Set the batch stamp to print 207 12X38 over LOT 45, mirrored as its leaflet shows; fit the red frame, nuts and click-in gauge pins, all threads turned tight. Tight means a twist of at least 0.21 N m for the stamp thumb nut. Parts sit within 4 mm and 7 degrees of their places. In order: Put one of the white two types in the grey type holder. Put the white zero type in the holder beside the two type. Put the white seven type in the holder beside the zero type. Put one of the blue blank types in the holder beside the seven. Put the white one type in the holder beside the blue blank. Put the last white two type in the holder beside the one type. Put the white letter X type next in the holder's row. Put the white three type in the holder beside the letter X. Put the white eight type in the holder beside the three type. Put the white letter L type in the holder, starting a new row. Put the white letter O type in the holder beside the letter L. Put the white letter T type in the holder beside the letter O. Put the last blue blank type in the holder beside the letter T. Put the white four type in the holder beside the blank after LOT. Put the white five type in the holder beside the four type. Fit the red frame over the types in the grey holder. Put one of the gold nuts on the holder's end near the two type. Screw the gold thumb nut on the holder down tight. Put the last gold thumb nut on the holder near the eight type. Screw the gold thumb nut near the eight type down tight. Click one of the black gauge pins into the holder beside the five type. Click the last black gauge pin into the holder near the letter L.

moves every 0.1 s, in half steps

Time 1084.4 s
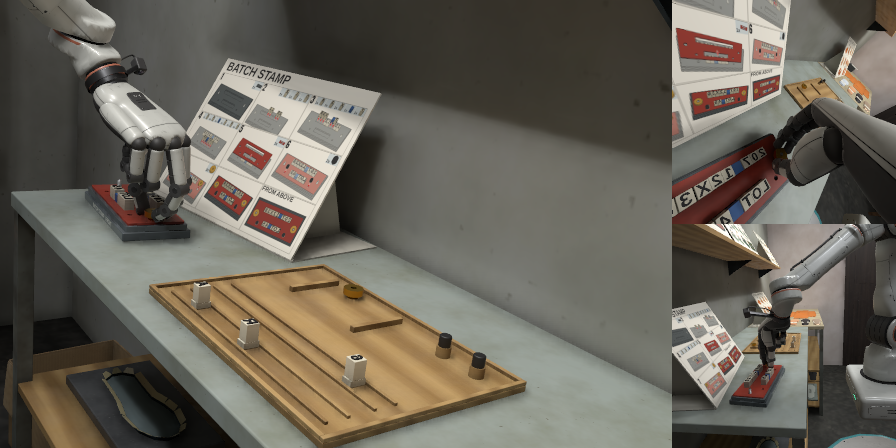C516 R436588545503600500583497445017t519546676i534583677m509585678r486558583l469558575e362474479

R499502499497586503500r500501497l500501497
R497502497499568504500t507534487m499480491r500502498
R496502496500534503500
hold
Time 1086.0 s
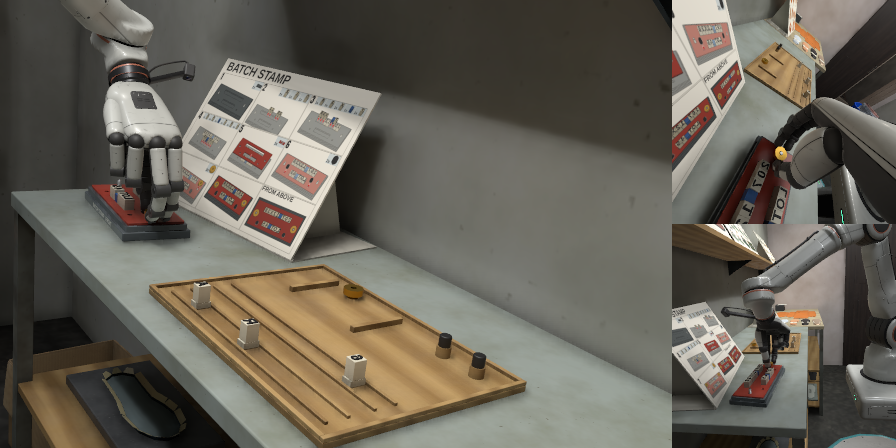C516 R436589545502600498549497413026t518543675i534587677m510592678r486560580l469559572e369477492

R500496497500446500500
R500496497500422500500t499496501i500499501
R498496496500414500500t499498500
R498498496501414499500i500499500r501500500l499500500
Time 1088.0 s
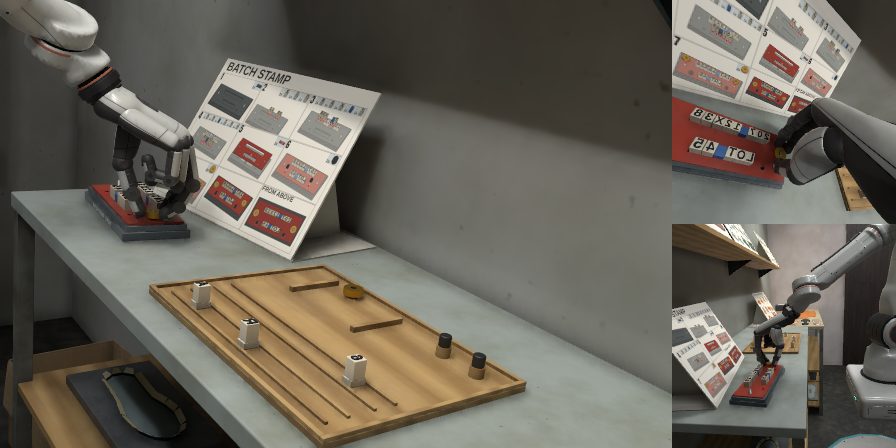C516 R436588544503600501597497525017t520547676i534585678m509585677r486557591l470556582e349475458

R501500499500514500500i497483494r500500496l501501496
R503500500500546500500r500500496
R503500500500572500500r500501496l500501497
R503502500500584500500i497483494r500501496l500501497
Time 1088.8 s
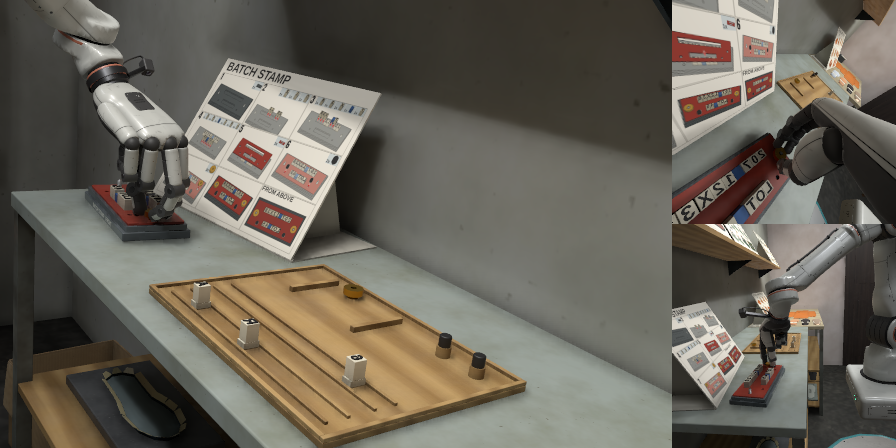C516 R436588545504600500577497437013t510550675i535583677m509585677r486558581l469559574e363475481

R501500499499578504500
R501500499500546503500t521533487r500502499
R498500496499516501500
hold
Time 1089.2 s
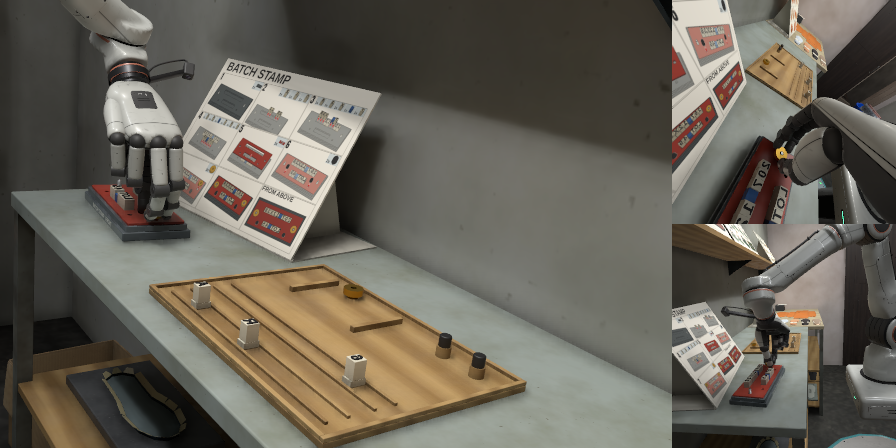C516 R436588545503600498550497414012t511551674i535582677m508587677r486560580l469559572e369477492

R497502494t522532488i495485494m499482492r499502499
Rt515521494i497490497m500488495r500501499
Rt503505499i499498499m500497499r500499500
Rt499500500i500501500m500501500
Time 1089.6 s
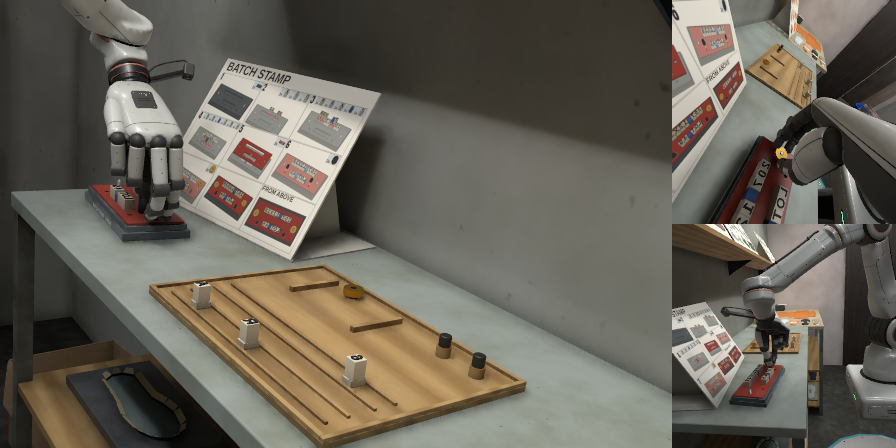C516 R436588545502600498550497414013t511550675i535582678m508587678r486560580l469559572e369477492

Rt500499500m500501500
Rt501499500i500502500m500502500
Rt501498500i500502500m500502500
Rt504494500i499505500m500504500r500499503l500499502
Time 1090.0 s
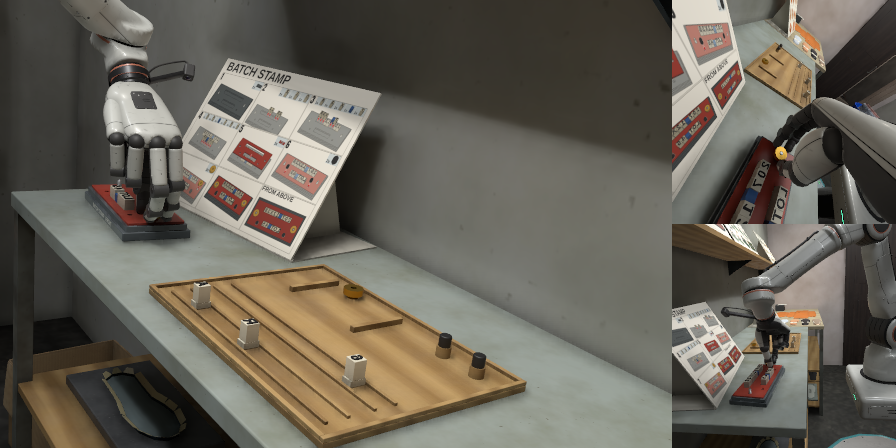C516 R436589545502600498550497413019t510548675i536586678m508590678r486560580l469559572e369478492

Rt508493501i499506500m500502500l501496504
Rt511493502i498505500m501500500r500498508l501497507
Rt511494502i499502500r500499506l501499505
R501500499500490500500t509496501l501500503
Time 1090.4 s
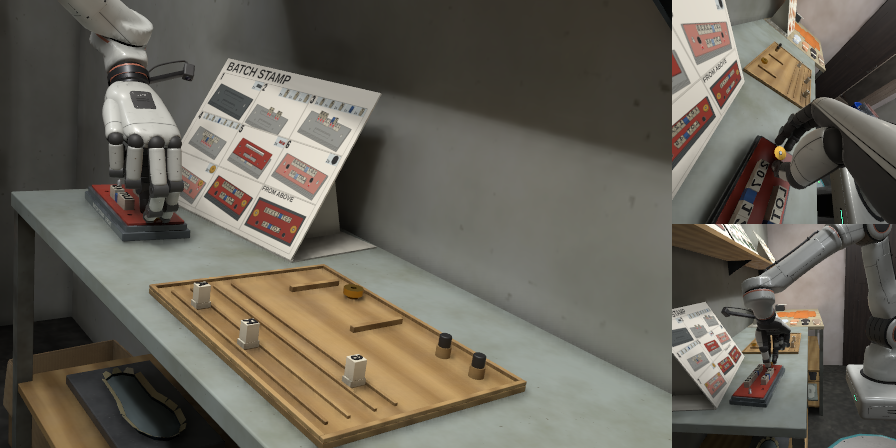C516 R436588544502600498549497413028t519542676i534592678m509591678r486557586l470556578e369477492

R501498499500456500500t506496501i500499500r500500503l500500502
R501496499500426500500r500500503l500500502
R499496499500414500500t501497501r500500503l500500502
R499496499501414499500t499499501r500500503l501500502
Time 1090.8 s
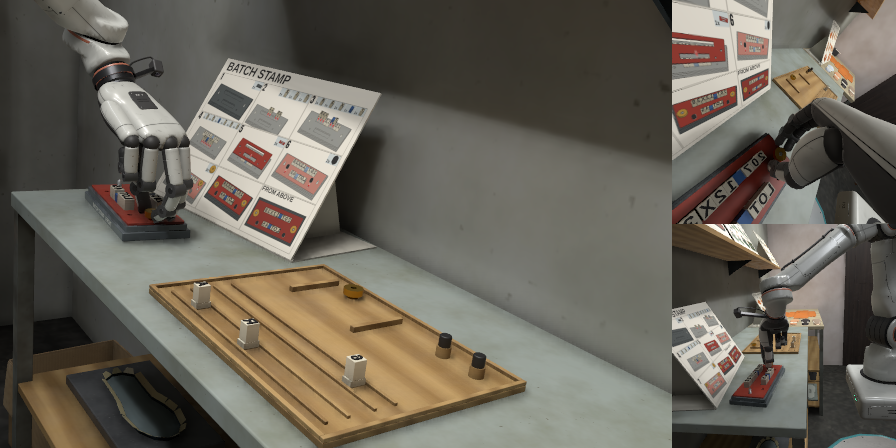C516 R436588544502600498578498437030t526539677i534591678m509591678r486557590l469556581e363474480

R498498496501414499500t497501500r500500503l501500503
R498498496503414497500t496502500
R498500496503418497500t496502500
R500500497501426499500t496501500
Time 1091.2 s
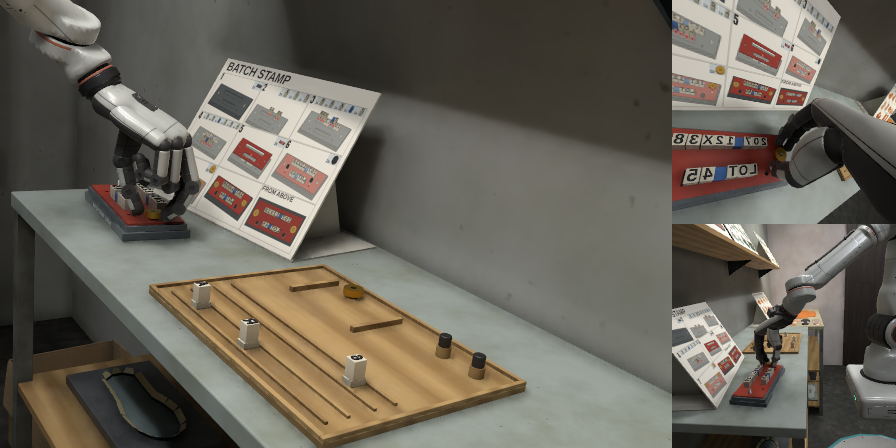C516 R436588545502600500600498505028t524541677i534591678m509591678r486557594l470556584e353474462

R501500496501454499500
Rt497499500
Rt497499500
R500500500501500499500
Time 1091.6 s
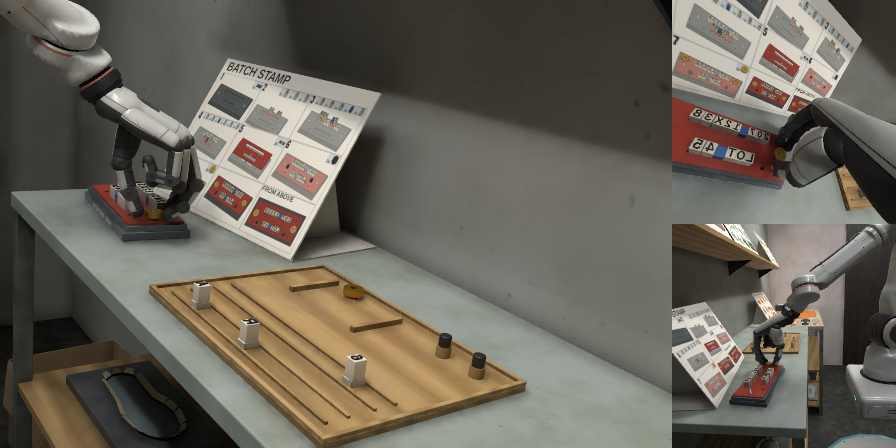C516 R436588544502600501597498525028t521542677i534591678m509591678r486557594l470556584e349475459

Rt499503500i500498500m500498500
Rt501505500i500493500m500495500
Rt501506500i500491500
Rt501502500i500496500m500495500
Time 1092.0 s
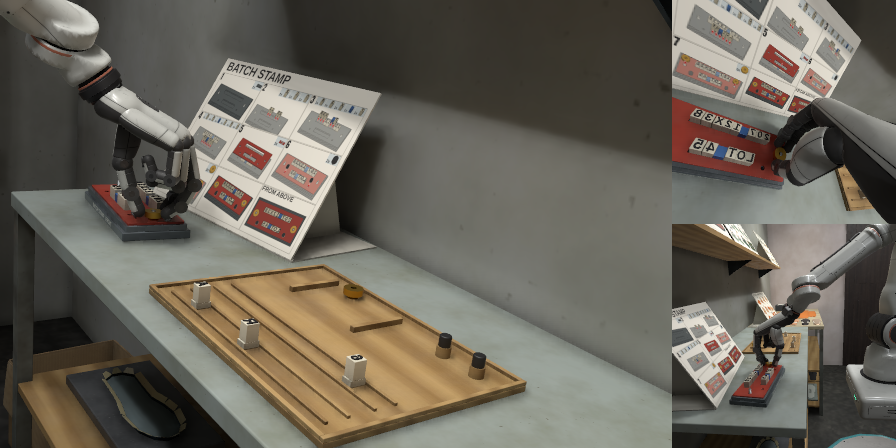C516 R436588544502600501597498525021t520544677i534585678m509588678r486557594l470556584e349475458

R501502499t501502499i499500500m500499500
Rt502515496i498495498m499494497r500500498l500500499
Rt503529490i498488495m499488494r500500496l500500496
Rt504537486i497484494m499484492r500500496l501500496
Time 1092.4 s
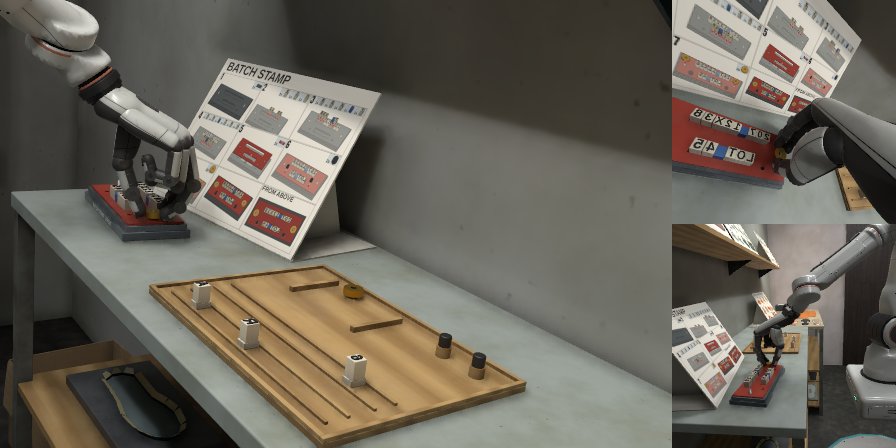C516 R436589544502600501597498525017t521547676i534584677m509586677r486557591l470556582e349475458

R501500499r500500496l501501496
Ri497484494r500500496l501501496
Rt503534487r500500496
Rr499501496l500501497
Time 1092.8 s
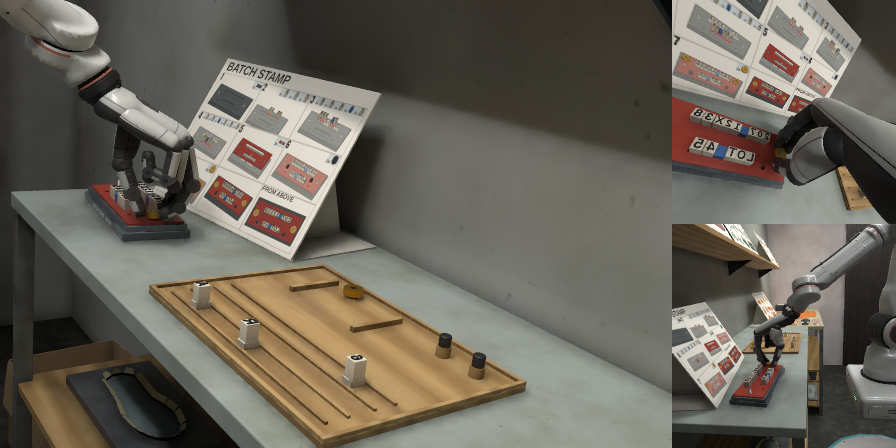C516 R436589544502600501597498525016t521547676i533584677m509586677r486557586l470557577e349475458

Rr499501496l500501497
R501500499500504500500
R501500499500524500500r500501496l500501497
R501500499500548500500
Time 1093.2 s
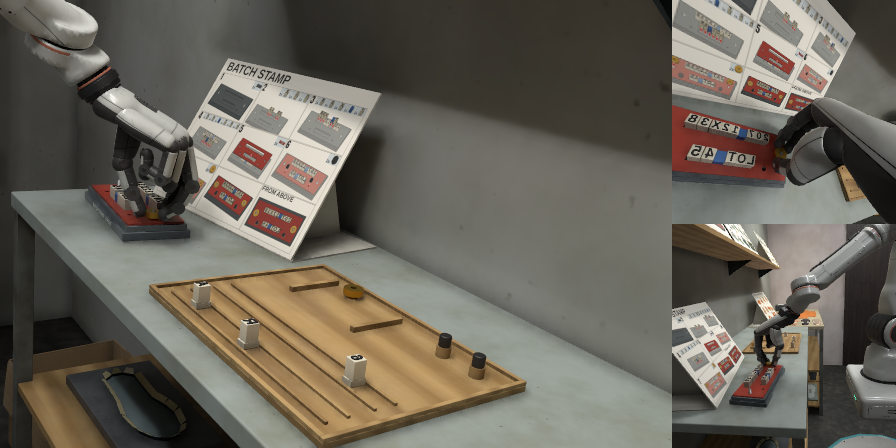C516 R436589544502600501599498513016t519548676i534584677m509586677r486558581l469558573e350474459

R503500500500558500500
R503500500500560500500t506533487r500502499l500501499
R501500499499562501500
R501500496499562501500t512533488m499483493r499502499
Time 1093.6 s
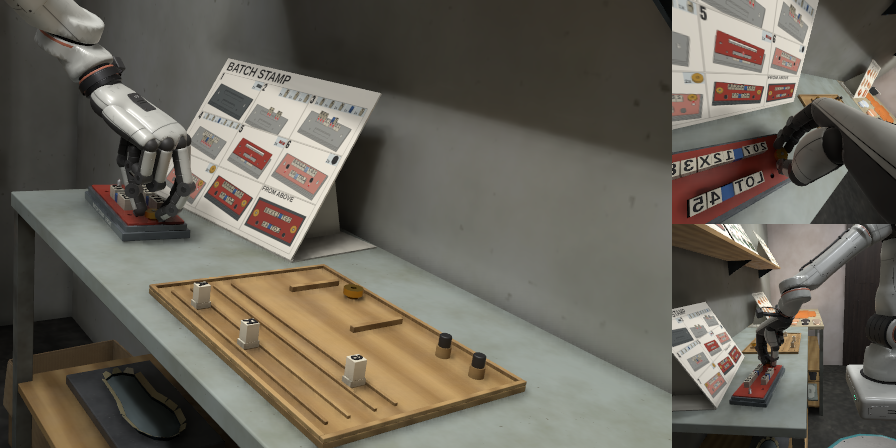C516 R436589545503600501597497474014t512549675i534581677m509587677r486560580l469559572e357474469

R500500494499562501500
R498500493499562501500t518532488i497489496m499481492
R500500492497564503500
R498500493497560503500t521532488
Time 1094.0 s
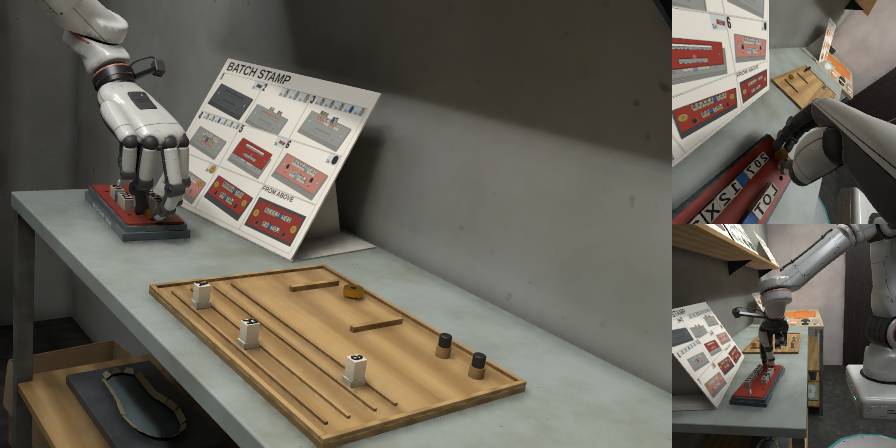C516 R437588545503600499572497431013t508550674i534581677m510588678r485561579l469560572e364475483

R497502492500538503500t523532488i496489495
R498500496500514503500t523532488i496486494m498481491
Rt522531488i496482493m499485493
hold
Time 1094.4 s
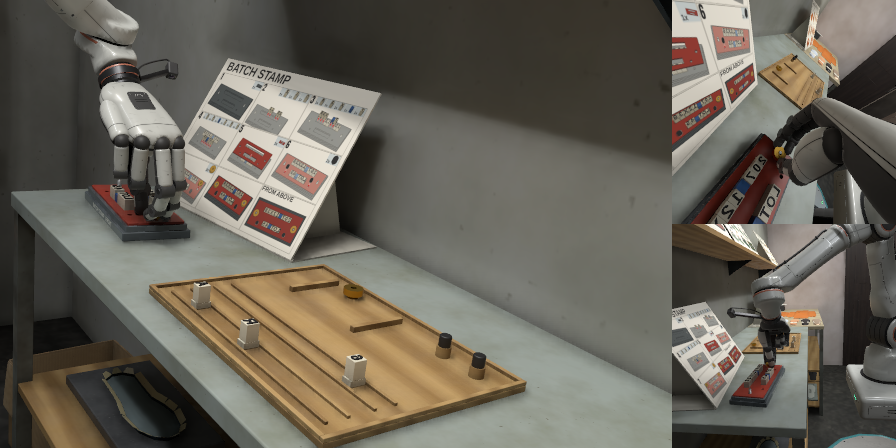C516 R436589544502600498565497424012t512551675i535584678m509583676r485561579l469560572e366476487

R501500501500502500500t516524492i496486495m499490496
Rt506508498i498495498m499497498
Rt500499500i499501500m500501500
Rt500499500i500501500
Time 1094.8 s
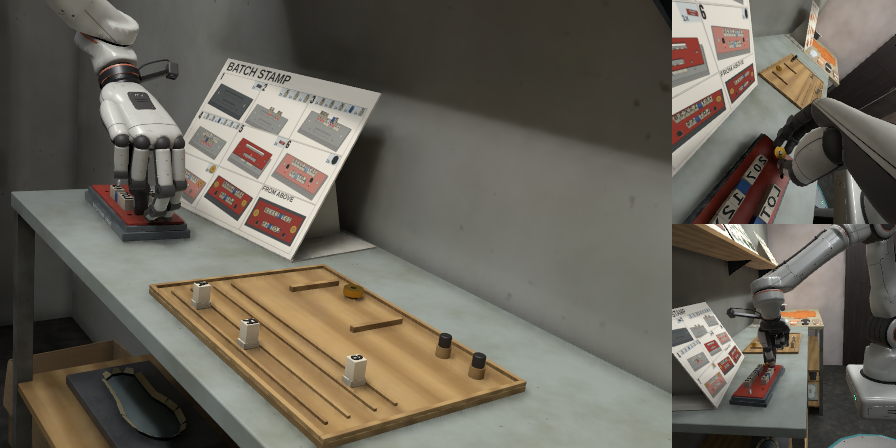C516 R436589544502600498564497423015t510549675i535586678m509585677r485561579l469560572e367476487

Rt501498500i500502500m500501500
Rt502498500i500502500m500502500
Rt504494501i499505500m500505500r500499502l500499502
Rt508492502i499506500m501507501r501496505
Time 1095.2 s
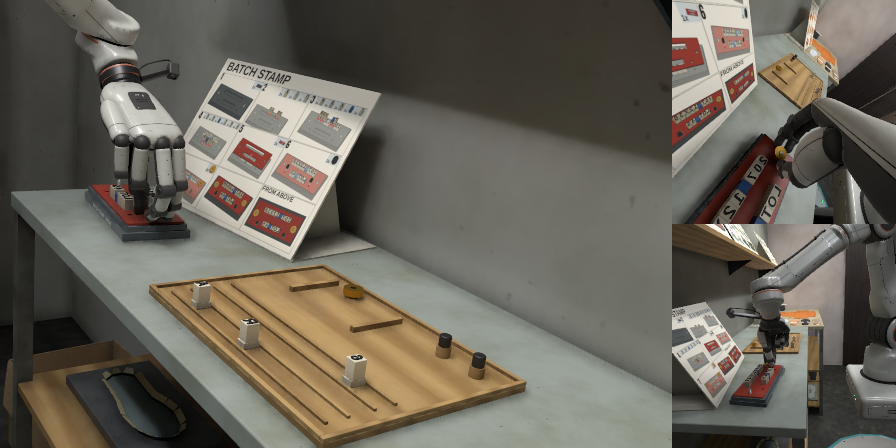C516 R436589544502600498564497423020t511547674i535589678m509587677r485560580l468559572e367476488

Rt511492502i499503500m501507501r500498508l501497507
Rt511494502m500502501r500499505l502496506
Rt509495501r500500503l501498507
Rr500500503l501500505
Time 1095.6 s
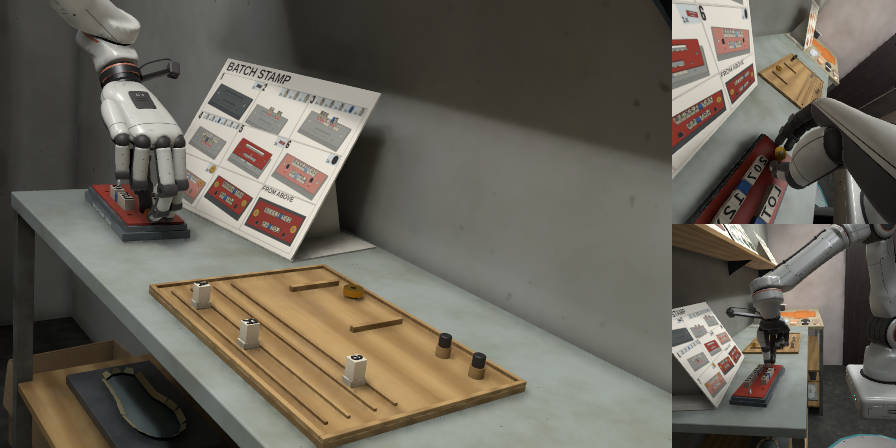C516 R436588545502600498564497423031t524540676i534592678m509592678r486558588l469555581e367476487

Rt503498501r500500503
Rr500500503l501500503
Rt501499501r500500503
R500498497t500499501r500500503
R500478497t499499500
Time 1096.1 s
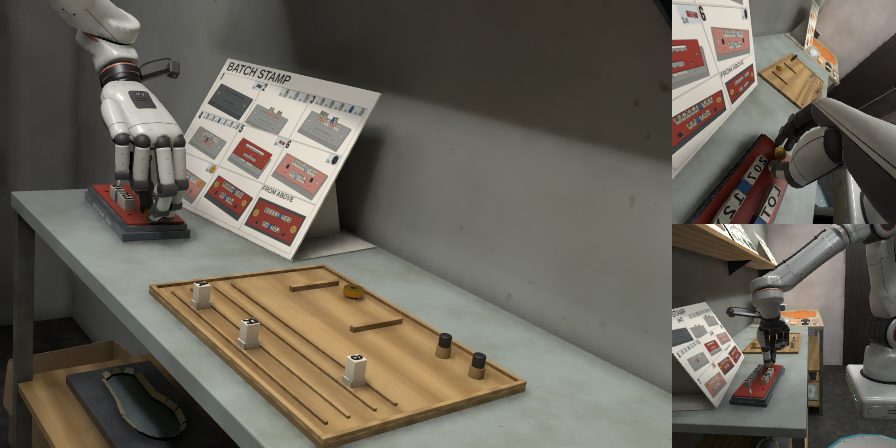C516 R436588545502600498564497423031t525539677i534592678m509592678r486558592l470555585e367476487

R504456496t498500500r500499501
R530446481500498500500t497502499
R560454463500496500500
R586474446500494500500
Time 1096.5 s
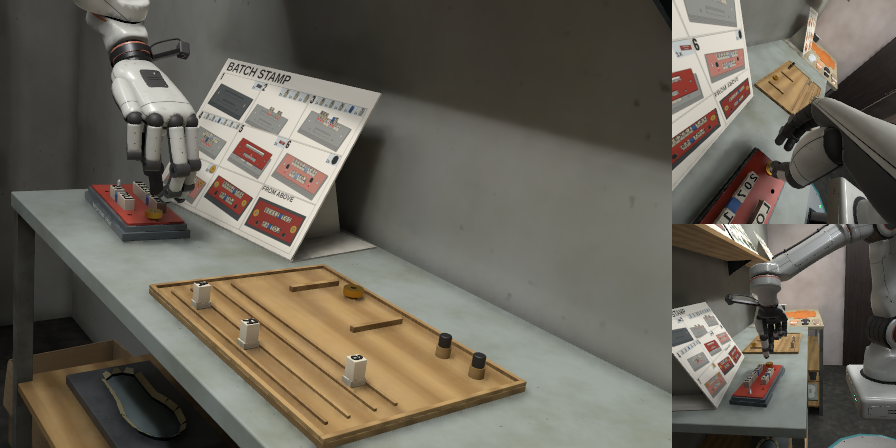C516 R443578541502600498565497424030t522540677i534592678m509592678r486557593l470555585e365475483

R601492435500494500500t499501500
R611500431499494499500
R611500431500494497500
R610502432498494496500
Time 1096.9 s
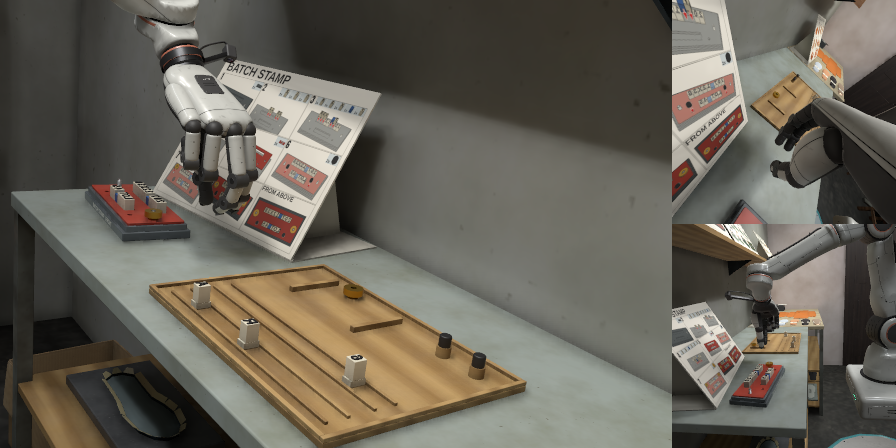C516 R466578527500600499569499428029t521541677i534592678m509592678r486557593l470555585e370475481

R608504431498492496500
R610506432500492494500
R611506431500494494500
R607508432498494496500
